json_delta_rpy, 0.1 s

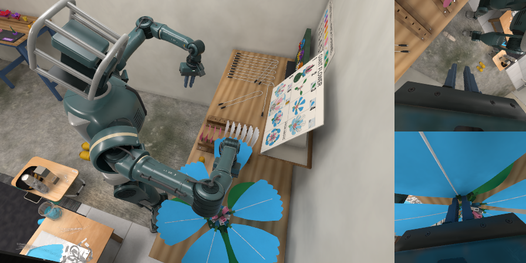R 396 -314 941, -22 -29 -93, 77 -63 1, 9. L 408 186 1101, -25 2 -97, -97 7 25, 17. Base. Camera 180 -656 1877, 18 56 -81, 94 -34 -3

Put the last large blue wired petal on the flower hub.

{"right": {"position": {"x": -2.5, "y": -11.9, "z": -5.6}, "rotation": {"roll": -0.3, "pitch": 0.5, "yaw": 0.2}, "grip": 0.00}, "left": {"position": {"x": 1.3, "y": -1.0, "z": -0.8}, "rotation": {"roll": 1.9, "pitch": -0.8, "yaw": -2.0}}}
